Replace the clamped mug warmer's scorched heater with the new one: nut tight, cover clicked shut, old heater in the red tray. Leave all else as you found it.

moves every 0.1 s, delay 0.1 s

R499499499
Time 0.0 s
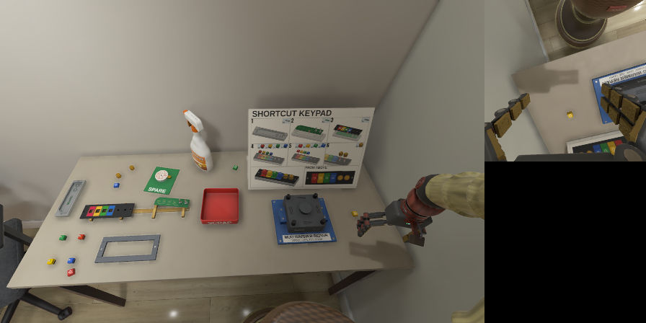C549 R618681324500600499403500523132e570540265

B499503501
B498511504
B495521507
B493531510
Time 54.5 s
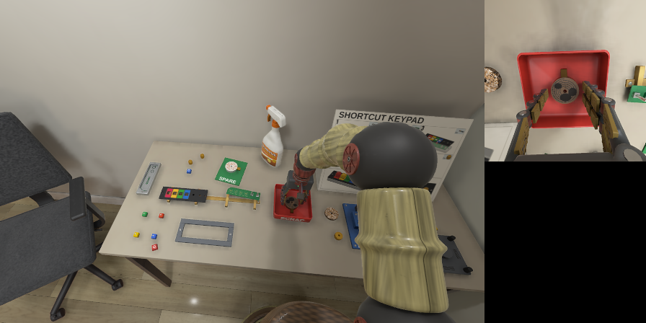C550 R558707374500600500401500513071e554558304

R483465511500483500500
R470478521500479500500
R458491530499476500500
R450496536499474500500
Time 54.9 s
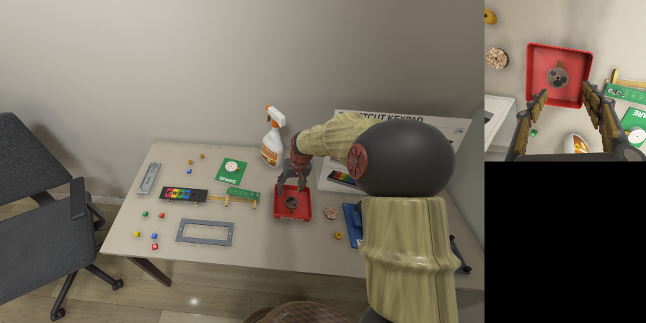C549 R553694379500600501400500495071e550554301

R447499537500474500500
R447498536501474501500
R448497535501474501500
R448497536501474501500
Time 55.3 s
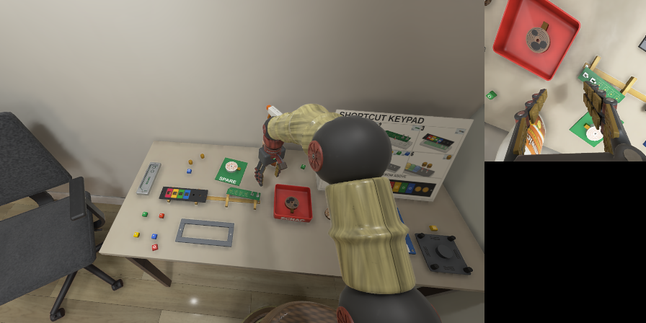C550 R532693394501600499409501458075e541561311

R447498537501474501500
R447499537501474501500
R448500536501474501500
R451503534501474501500
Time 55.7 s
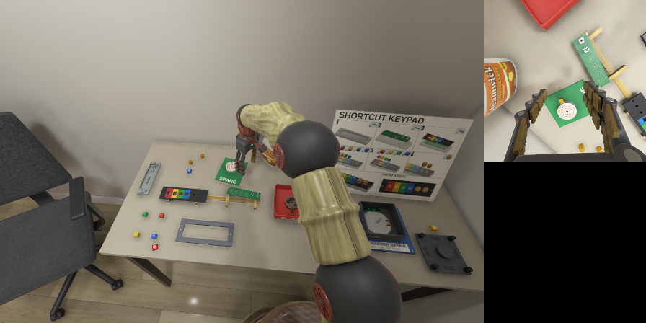C550 R509692410501600499432500427075e529573322

R462516527501474501500
R474530518501475500500
R489534508501483501500
R497527501502492501500
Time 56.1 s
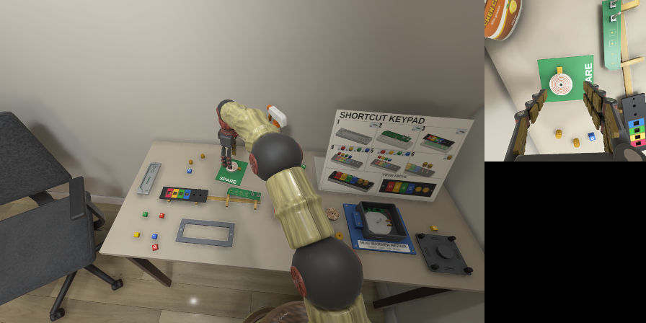C550 R491697424501600499465499406075e521590332

R502514498
hold
hold
R501498499500500500500
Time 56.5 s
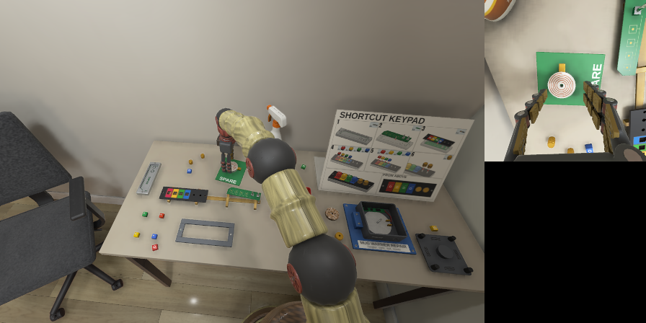C550 R489707425500600500476500403075e519594333

hold
hold
hold
hold
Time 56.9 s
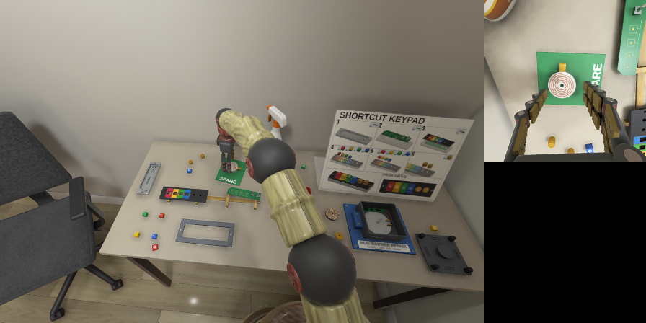C550 R489708425500600500476500403075e519594333

R501497498
R501497498
hold
R501498498
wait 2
R506502501500504500500
